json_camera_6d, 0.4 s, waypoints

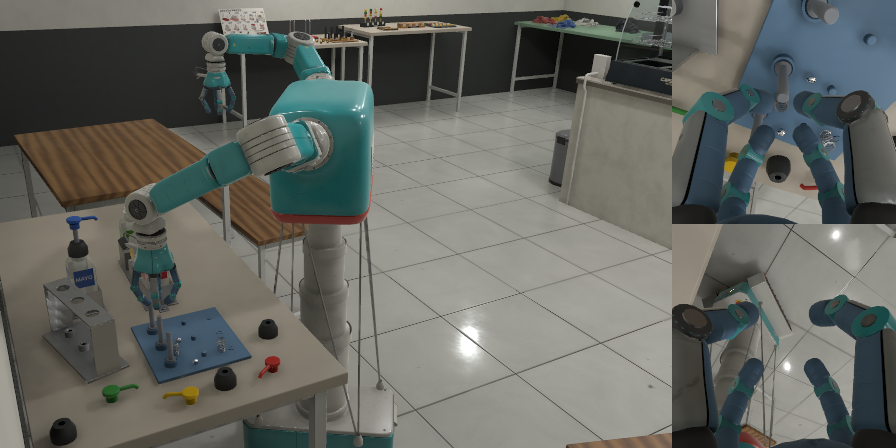R -389 -380 2220, -2 92 39, 96 -10 27, 49, tips 0 -31 123, 31 0 123, 0 31 123, -31 0 123. L -373 158 1398, -2 92 38, -19 -38 90, 24, tips 0 18 123, 19 0 123, 0 -19 123, -19 0 123. Base. Camera 825, 2 -92 -39
{"right": {"position": [-0.389, -0.380, 2.220], "rotation": [-0.284, -0.379, 0.881, 0.959, -0.097, 0.267], "gripper": 0.049, "thumb": [0.000, -0.031, 0.123], "index": [0.031, 0.000, 0.123], "middle": [0.000, 0.031, 0.123], "ring": [-0.031, 0.000, 0.123]}, "left": {"position": [-0.373, 0.158, 1.398], "rotation": [-0.981, 0.056, -0.187, -0.194, -0.380, 0.905], "gripper": 0.024, "thumb": [0.000, 0.018, 0.123], "index": [0.019, 0.000, 0.123], "middle": [0.000, -0.019, 0.123], "ring": [-0.019, 0.000, 0.123]}, "base": [0.000, 0.000, 0.000]}

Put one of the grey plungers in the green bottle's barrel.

{"right": {"position": [-0.390, -0.380, 2.220], "rotation": [-0.284, -0.379, 0.881, 0.959, -0.097, 0.267], "gripper": 0.049, "thumb": [0.000, -0.031, 0.123], "index": [0.031, 0.000, 0.123], "middle": [0.000, 0.031, 0.123], "ring": [-0.031, 0.000, 0.123]}, "left": {"position": [-0.372, 0.173, 1.403], "rotation": [-0.981, 0.064, -0.184, -0.194, -0.380, 0.905], "gripper": 0.025, "thumb": [0.000, 0.018, 0.123], "index": [0.019, 0.000, 0.123], "middle": [0.000, -0.020, 0.123], "ring": [-0.019, 0.000, 0.123]}, "base": [0.000, 0.000, 0.000]}
